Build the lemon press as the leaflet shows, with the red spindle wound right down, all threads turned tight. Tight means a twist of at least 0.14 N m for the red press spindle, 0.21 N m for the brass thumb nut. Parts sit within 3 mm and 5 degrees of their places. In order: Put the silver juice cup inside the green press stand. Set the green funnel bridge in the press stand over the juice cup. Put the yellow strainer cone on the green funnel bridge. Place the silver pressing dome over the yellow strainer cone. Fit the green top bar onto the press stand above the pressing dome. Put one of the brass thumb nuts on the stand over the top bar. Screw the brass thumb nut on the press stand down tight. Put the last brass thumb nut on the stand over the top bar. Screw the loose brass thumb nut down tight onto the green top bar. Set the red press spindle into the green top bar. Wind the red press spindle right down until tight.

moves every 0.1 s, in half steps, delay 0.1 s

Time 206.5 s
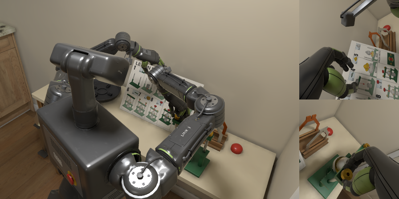C538 R545685457501600499591499459021t513529624i524564625m506564625r490542556l478541551e557628400 L517662506522595522403523499034t514478624i524429625m506429625r490460566l479461560e418658499

hold
hold
hold
R500496498498500502500t502508498i499495499m500497499
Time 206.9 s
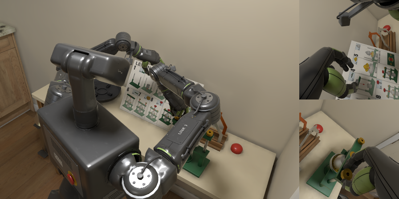C538 R545685457501600500586499449021t515529624i524564625m506565625r490543556l478541551e554627402 L518662506522595522403523499034t514478624i524429625m506429625r490460566l479461560e419658499

R500496498498498502500t499500500i500499500m500501500
R500496498500494502500t500498500i500502500m500502500
R498496498500482502500t500496500i500504500m500504500
R498498496500444500500e521482478
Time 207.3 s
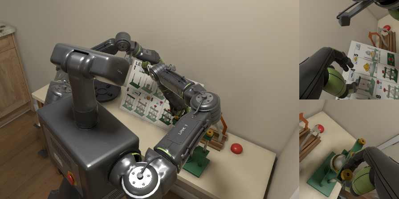C538 R545685457500600500588500452025t514526624i524566626m506567625r490543556l478541551e554627402 L518662506522595522403523499034t514478624i524429625m506429625r490460566l479461560e419658499

R498498496500406500500t500499500e534452454
R499498494500388500500i500502500r500499501l500500501
R499498494500386500500m500501500r500498503l500500503
R500498496500386500500t500499500r500499503l500499503
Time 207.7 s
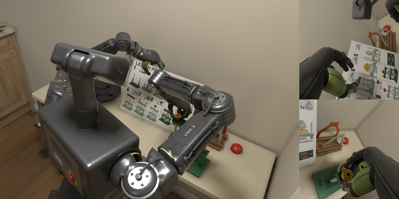C538 R545685457500600500598500518029t515525624i524569626m506569625r490542557l478541552e561620393 L518662506522595522403523499034t514478624i524429625m506429625r490460566l479461560e418658499

R500498498500386500500i499500500r500499506l501498505
R500498498500388500500l501499503e556518416
R500498498500390500500r500500504l500500503
R500498498500400500500r500500502l500500502
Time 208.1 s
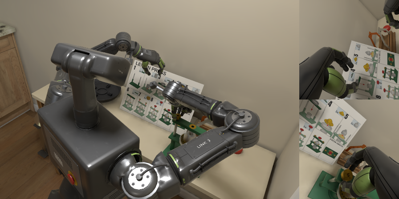C538 R545685457500600499553500585031t514524624i524570626m506570625r490541563l478540557e574622376 L518662506522595522403523499034t514478624i524429625m506429625r490460566l479461560e418658499

R500498498500412502500r500500502
R502498498500418502500l501500501
R502498498500422502500l501500501
R500498500500424500500r500499501
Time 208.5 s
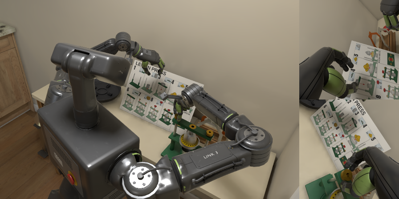C538 R545685457500600499490501600031t514524624i523570626m506570625r490541565l478540559e580627365 L518662506522595522403523499034t514478624i524429625m506429625r490460566l479461560e418658499

R500498500500422500500l500499501e505568513
R498498498500414500500e496600534 Le504502500
R500500496500406500500e481600554
R500500498500398500500
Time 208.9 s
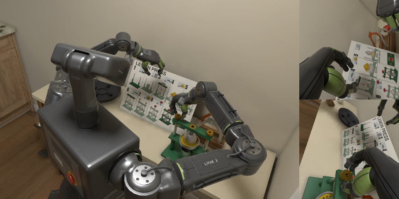C538 R545685458500600499436501576031t515523624i523570626m506570625r490540566l478539560e581641368 L518662506522595522403523499034t514478624i524429625m506429625r490460566l479461560e418658499

R498500498502392500500
R496498498502418500500
R496496498502462498500
hold
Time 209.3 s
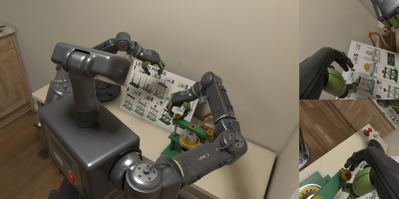C538 R545685458499600499403499523031t515523624i523570626m506570625r490540566l478539560e574649382 L518662506522595522403523499034t514478624i524429625m506429625r490460566l479461560e418658499

hold
hold
hold
hold
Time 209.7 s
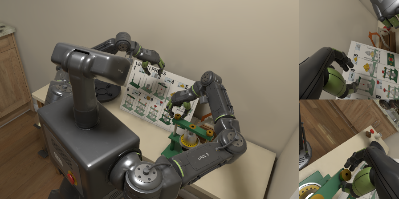C538 R545684458500600500402500522031t515523624i523570626m506570625r490540566l478539560e573649383 L518662506522595522403523499034t514478624i524429625m506429625r490460566l479461560e418658499

R500500498
hold
hold
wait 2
R501498494
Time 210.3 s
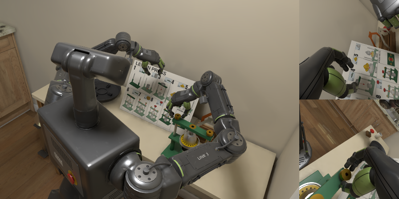C538 R545685458500600500402500522031t515523624i523570626m506570625r490540566l478539560e573649383 L518662506522595522403523499034t514478624i524429625m506429625r490460566l479461560e418658499

hold
R501498494
hold
hold
hold
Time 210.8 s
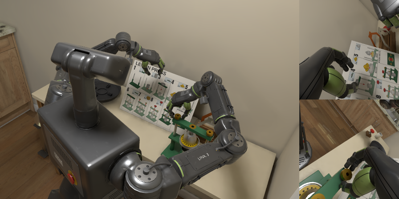C538 R545685457500600500402500522031t515523624i523570626m506570625r490540566l478539560e573649383 L518662506522595522403523499034t514478624i524429625m506429625r490460566l479461560e418658499

hold
hold
R498496496
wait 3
Rt500504500i500494500m500495500
hold
Rt500504500i500494499m500495500
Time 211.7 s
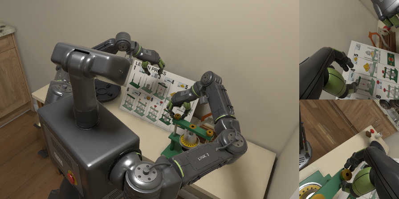C538 R545685457500600500402500522027t515525624i524567626m506567625r490540566l478539560e573649383 L518662506522595522403523499034t514478624i524429625m506429625r490460566l479461560e418658499

Rt500499500i500498499m501500500
Rt501506499i500496499m500498499r500500499l501500499
Rt502513497i499493498m500495498r500500497l501500497
Rt502517495i499491497m499493497
Rt502515496r500500497l501501497
R498498496500526500500t502516496i498490498m500493498r500500497l501501497
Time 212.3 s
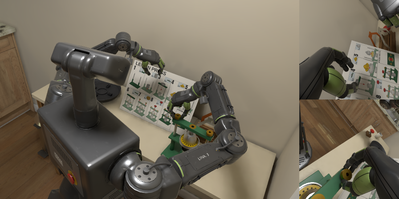C538 R545685457500600500402500522022t515528624i524565625m506564625r490540564l479539557e573649383 L518662506522595522403523499034t514478624i524429625m506429625r490460566l479461560e418658499

R498498496500572500500t502515496i498490498e530498447
R500498496500600500500r500500497l500500498
R500498496500602500500r500501497l500500498e530480437
R498498496502596500500
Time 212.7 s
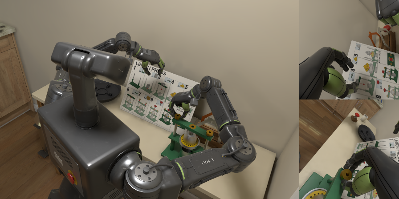C538 R545685457501600499421501561021t514528624i524564626m507564625r490540560l479540554e579648373 L518662506522595522403523499034t514478624i524429625m506429625r490460566l479461560e418658499

R498498498502592500500r500501498l500501498
R498498498500590500500
R498498496500590500500
R498498496500592500500t504516495r500501499l500501499
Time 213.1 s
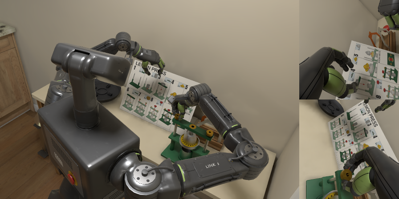C538 R545685457500600499477502597021t513527624i524564626m507564625r490541558l478541552e582642365 L518662506522595522403523499034t514478624i524429625m506429625r490460566l479461560e418658499

R498498496500594498500
R498498496500602498500
R498498496500614498500t504516496r500501499
R498498498498618500500
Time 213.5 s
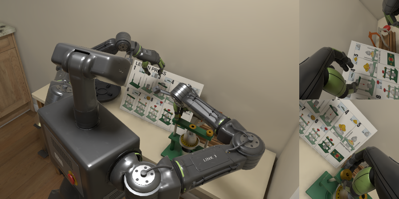C538 R545685457500600499545501589021t514528624i524564626m507564625r490542557l478541551e579638372 L518662506522595522403523499034t514478624i524429625m506429625r490460566l479461560e418658499

R496498498498618500500e439462591
R497500496498620498500e423422588
R497500496498620498500e410408580
R498498498498620498500
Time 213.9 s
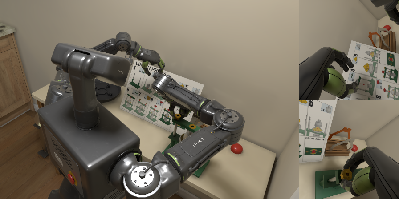C538 R545685457499600499597501524021t514528624i524564626m507564625r490542556l478541551e567629390 L518662506522595522403523499034t514478624i524429625m506429625r490460566l479461560e418658499

R498496496498616498500
R498498496498580500500
R498498496498534500500
hold
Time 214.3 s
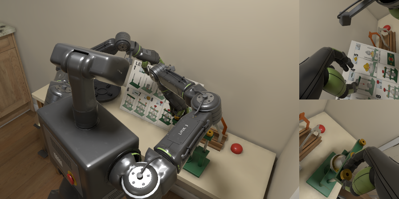C538 R545685457500600499586499450021t514528624i524564626m507564625r490542556l478541551e554627402 L518662506522595522403523499034t514478624i524429625m506429625r490460566l479461560e419658499

hold
Rt503514496i499491497m499494497
R498498498500498500500t501506499i499496499m500498499
R498498498500492500500t500499500i500501500m500501500
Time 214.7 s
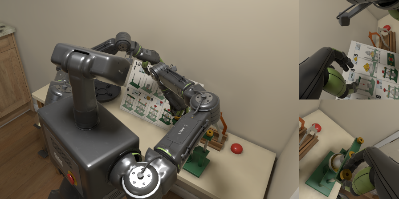C538 R545685457500600499585499447021t515528624i524564626m506564625r490542556l478541551e554627403 L518662506522595522403523499034t514478624i524429625m506429625r490460566l479461560e418658499

R498498496500480500500t500497500i500503500m500503500
R500498496500444500500t500496500i500504500m500504500e521478476
R500498498500408500500e531450455
R500496496500390500500t500499500i500503500m500503500r500500501l500500501e544450439
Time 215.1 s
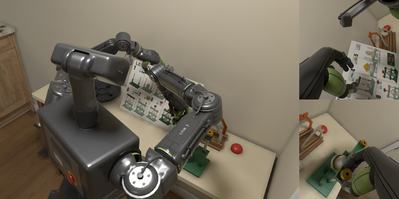C538 R545685457500600499594499465027t515525624i524568626m506567625r490542556l478541551e556625400 L518662506522595522403523499034t514478624i524429625m506429625r490460566l479461560e418658499

R501496494500386502500r500499502
R502498496500386502500i500500499r500498506l501498505
R502498498500386500500r500499504l500499503
R500498498500386500500l501497504
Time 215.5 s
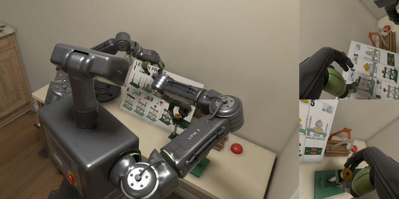C538 R545685457500600499589501545031t515524624i524570626m506570625r490541559l478541553e567619385 L518662506522595522403523499034t514478624i524429625m506429625r490460566l479461560e419658499

R500498498500388502500r500500502l501498503e550526419
R500498498502398502500
R500498500502410502500r500500502
R502498500500418502500r500500502l500500501
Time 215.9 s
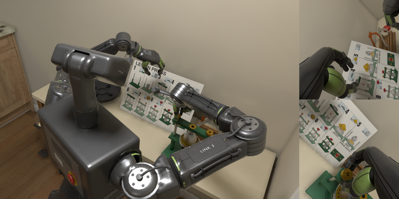C538 R545685457501600499528501596031t515524624i524570625m506570625r490541563l479538557e578624369 L518662506522595522403523499034t514478624i524429625m506429625r490460566l479461560e418658499

R502498500500422502500
R500498498502424500500r500500502l500501501
R500498498502422500500e507564509
R500498498500416500500l500501501e498592530
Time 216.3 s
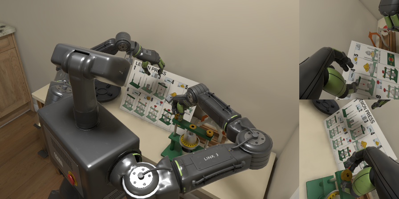C538 R545685457500600499471501596031t515524624i524570625m506570625r491540565l479538558e581631365 L518662506522595522403523499034t514478624i524429625m506429625r490460566l479461560e418658499

R500500498500410500500e484602550
R500502496500400500500
R498498498500392500500
R496496498502418500500
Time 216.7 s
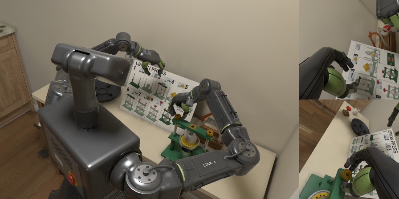C538 R545685457500600499418501558031t515524624i524570625m506570625r491541566l479539559e578648374 L518662506522595522403523499034t514478624i524429625m506429625r490460566l479461560e418658499

R496498498502464500500
R500498496500492498500
R501498494
hold
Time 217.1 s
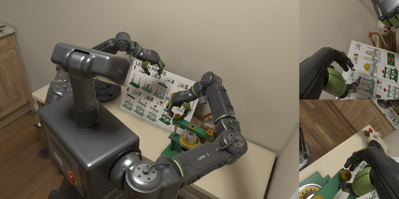C538 R545685458499600500403499524031t515523624i524570625m506570625r491541566l479539559e574649382 L518662506522595522403523499034t514478624i524429625m506429625r490460566l479461560e418658499

R500498496
R502498496
R504498497
hold
